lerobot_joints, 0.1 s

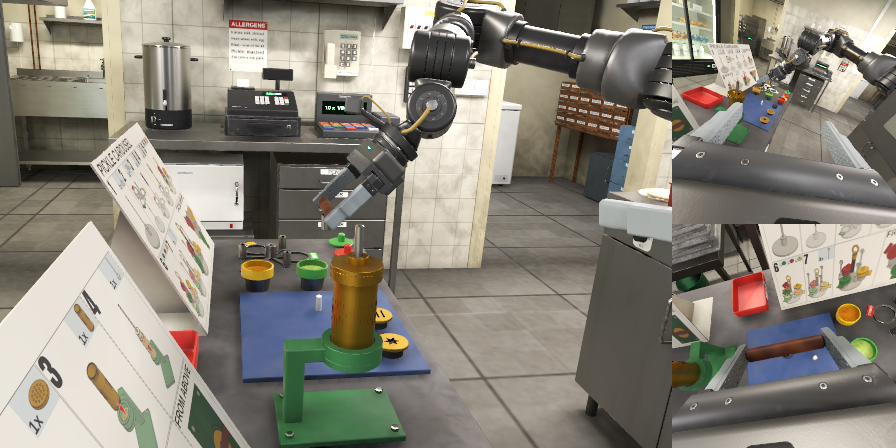R joints 110 59 -116 124 -60 -38 -24, 575 -386 199, 69 -10 -71, -14 -99 -1, 99. L joints 47 44 -29 127 -50 15 -97, 447 83 329, 7 -99 -15, -99 -8 8, 110. Torso joints 794. Camera 836 414 431, -31 -90 -29, -95 31 5
{"right_j1.pos": 110.0, "right_j2.pos": 58.8, "right_j3.pos": -116.1, "right_j4.pos": 123.5, "right_j5.pos": -60.0, "right_j6.pos": -37.9, "right_j7.pos": -24.3, "right_grip.pos": 90, "left_j1.pos": 46.6, "left_j2.pos": 43.7, "left_j3.pos": -28.8, "left_j4.pos": 126.8, "left_j5.pos": -50.3, "left_j6.pos": 14.5, "left_j7.pos": -96.5, "left_grip.pos": 100, "t1.pos": 794.0}

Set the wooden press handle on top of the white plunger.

{"right_j1.pos": 113.7, "right_j2.pos": 48.1, "right_j3.pos": -114.3, "right_j4.pos": 124.5, "right_j5.pos": -69.6, "right_j6.pos": -34.6, "right_j7.pos": -9.0, "right_grip.pos": 81, "left_j1.pos": 46.6, "left_j2.pos": 43.7, "left_j3.pos": -28.8, "left_j4.pos": 127.0, "left_j5.pos": -50.3, "left_j6.pos": 14.5, "left_j7.pos": -96.5, "left_grip.pos": 100, "t1.pos": 794.3}
